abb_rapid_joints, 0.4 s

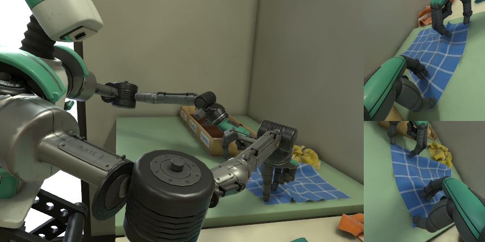R joints 88 40 -75 86 83 -51 -8, 641 -79 18, 4 8 -100, 64 76 9, 42, tips 15 18 124, 24 76 125, 6 76 125, -10 40 66, -21 39 59. L joints 79 46 -66 96 66 -50 9, 637 108 21, 11 -10 -99, -78 61 -15, 51, tips 15 -14 124, 24 -81 126, 6 -79 125, -9 -40 66, -21 -39 59. Torso joints 139. Base. Camera 261 -689 377, 22 94 -26, 98 -21 4
T_ROB_R: MoveAbsJ [87.7,40.3,-74.8,85.8,82.7,-50.7,-8.3], vmax, fine, tool0;
T_ROB_R: g_MoveTo 42.3;
T_ROB_R: Set_thumb [15.1,18.4,124.4];
T_ROB_R: Set_index [23.6,75.8,125.1];
T_ROB_R: Set_middle [6.3,75.6,125.4];
T_ROB_R: Set_ring [-10.0,40.1,66.4];
T_ROB_R: Set_little [-21.5,38.8,59.4];
T_ROB_L: MoveAbsJ [78.7,46.1,-65.8,95.6,66.4,-50.4,8.6], vmax, fine, tool0;
T_ROB_L: g_MoveTo 50.8;
T_ROB_L: Set_thumb [15.2,-14.2,124.3];
T_ROB_L: Set_index [23.8,-80.7,125.6];
T_ROB_L: Set_middle [6.1,-79.4,125.4];
T_ROB_L: Set_ring [-9.5,-40.0,65.6];
T_ROB_L: Set_little [-20.9,-38.7,59.2];
Set_torso [139.3];
Set_base [0.0,0.0,0.0];

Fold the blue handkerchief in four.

T_ROB_R: MoveAbsJ [88.9,39.0,-75.5,84.6,82.5,-53.3,-7.7], vmax, fine, tool0;
T_ROB_R: g_MoveTo 42.4;
T_ROB_R: Set_thumb [15.2,17.9,123.9];
T_ROB_R: Set_index [23.6,76.2,125.1];
T_ROB_R: Set_middle [6.3,75.0,125.9];
T_ROB_R: Set_ring [-10.1,40.4,65.9];
T_ROB_R: Set_little [-21.3,38.8,59.4];
T_ROB_L: MoveAbsJ [80.9,43.9,-66.7,92.9,68.3,-55.8,7.2], vmax, fine, tool0;
T_ROB_L: g_MoveTo 38.3;
T_ROB_L: Set_thumb [15.2,-20.3,124.0];
T_ROB_L: Set_index [23.7,-76.5,125.3];
T_ROB_L: Set_middle [6.0,-75.1,125.1];
T_ROB_L: Set_ring [-9.5,-40.0,65.4];
T_ROB_L: Set_little [-21.0,-39.1,58.9];
Set_base [0.0,0.1,0.0];
